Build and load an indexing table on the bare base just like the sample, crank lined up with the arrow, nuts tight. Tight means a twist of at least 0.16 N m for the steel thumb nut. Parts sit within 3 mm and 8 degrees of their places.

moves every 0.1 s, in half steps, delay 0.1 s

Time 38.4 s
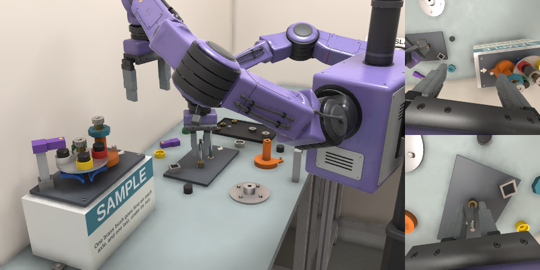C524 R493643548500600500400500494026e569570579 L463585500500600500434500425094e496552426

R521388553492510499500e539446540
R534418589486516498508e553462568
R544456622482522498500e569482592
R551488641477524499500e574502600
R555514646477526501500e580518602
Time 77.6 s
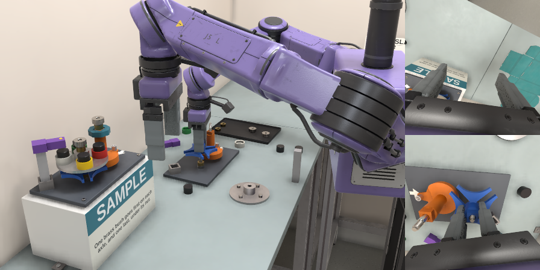C524 R492646549500600500480500402026e551572606 L478585428500600500480500402094e543552380

R500514500
R500514500
R500514500
R500514500
R500514500
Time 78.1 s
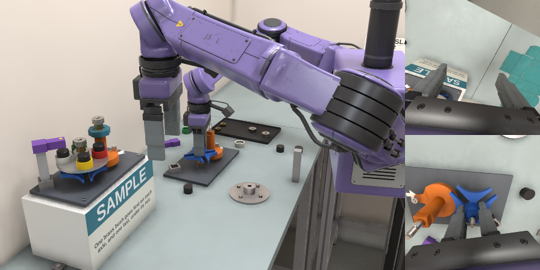C524 R492649549500600500480500402026e550573606 L478585428500600500480500402094e543552380

R500516500
R500516500
R500516500
R500514500
R500514500
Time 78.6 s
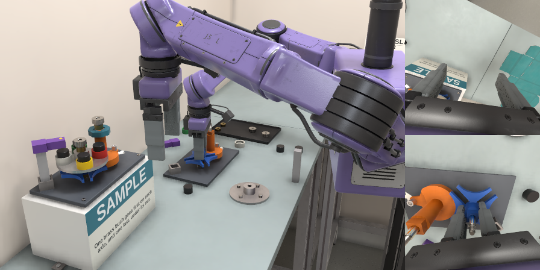C524 R492652549500600500480500402026e550574605 L478585428500600500480500402094e543552380

R500512500
hold
hold
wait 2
R500502500500500500510
R500502500500500500507
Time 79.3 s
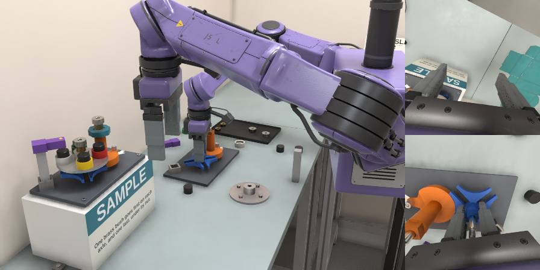C524 R492653549500600500480500402026e550575605 L478585428500600500480500402094e543552380

hold
hold
R503496499
R503482499e503502503
R500464500e507490504
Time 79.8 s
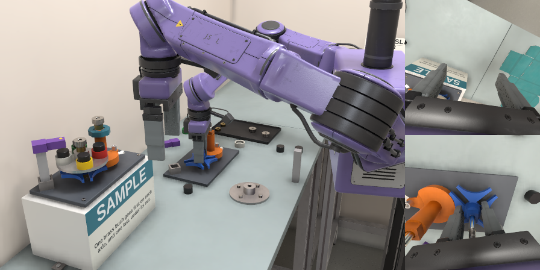C524 R493653548500600500480500402033e550575605 L478585428500600500480500402094e543552381

R500434500e511476504
R501408498e516458503
R512402489500498500500e516456501
R525412475500494500500
R550448449500490500500
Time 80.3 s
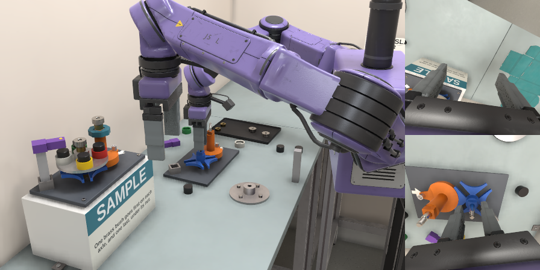C524 R493639548500600500480500402033e552568606 L478585428500600500480500402094e543552381

R573484425501484498514
R591518408499480497500e485490480
R601538398499478497500e474496470
R604548393498478499500e466504463
R604552393500480500500e456508454
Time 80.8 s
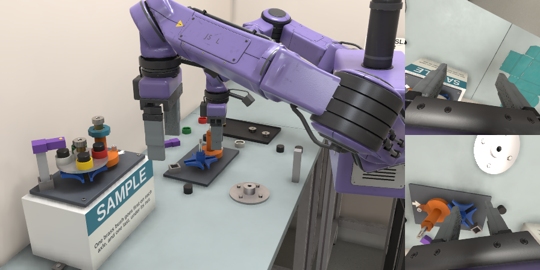C524 R509638532500600500492500400047e550565602 L478585428500600500480500402094e543552381

R595554403500480500500
R582554417498484499500
R557552443498488499500
R534546467
R515532486
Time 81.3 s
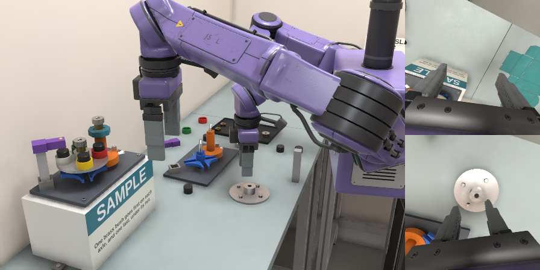C524 R525649515500600500503500400047e542567592 L478585428500600500480500402094e543552381

hold
hold
hold
hold
R500510500500502500500
R498522499e493516496
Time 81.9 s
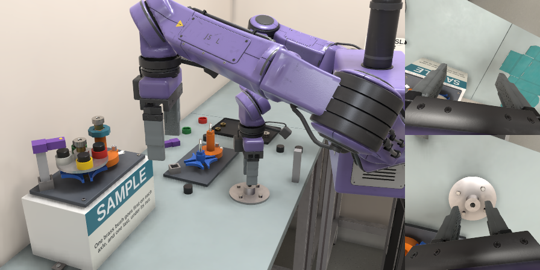C524 R526652514500600500504500400047e541568592 L478585428500600500480500402094e543552381

R498536499501504498500e489526494
R498544499
R500544500500502500500
R500536500
R500522500
